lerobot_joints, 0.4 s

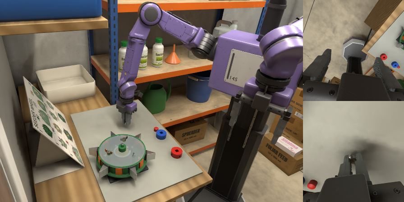R joints 134 39 -22 111 143 15 161, 343 -473 45, 0 0 -100, 6 -100 0, 13. L joints 156 -2 18 83 20 -88 44, 525 124 422, 0 0 -100, 0 -100 0, 94. Torso joints 828. Base. Camera 1067 184 770, -70 -49 -52, -61 79 7
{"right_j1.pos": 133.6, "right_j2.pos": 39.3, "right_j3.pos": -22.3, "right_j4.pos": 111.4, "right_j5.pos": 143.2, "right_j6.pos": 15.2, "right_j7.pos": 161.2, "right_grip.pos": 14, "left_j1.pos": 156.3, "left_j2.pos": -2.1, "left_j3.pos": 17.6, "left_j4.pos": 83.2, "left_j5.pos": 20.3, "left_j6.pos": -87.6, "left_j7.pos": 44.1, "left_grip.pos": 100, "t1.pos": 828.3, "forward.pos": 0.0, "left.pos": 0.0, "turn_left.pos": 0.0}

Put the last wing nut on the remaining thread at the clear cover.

{"right_j1.pos": 143.3, "right_j2.pos": 37.7, "right_j3.pos": -16.3, "right_j4.pos": 115.2, "right_j5.pos": 124.9, "right_j6.pos": 28.0, "right_j7.pos": 126.1, "right_grip.pos": 0, "left_j1.pos": 156.3, "left_j2.pos": -2.1, "left_j3.pos": 17.6, "left_j4.pos": 83.1, "left_j5.pos": 20.3, "left_j6.pos": -87.6, "left_j7.pos": 44.1, "left_grip.pos": 100, "t1.pos": 828.0, "forward.pos": 0.0, "left.pos": 0.0, "turn_left.pos": 0.0}
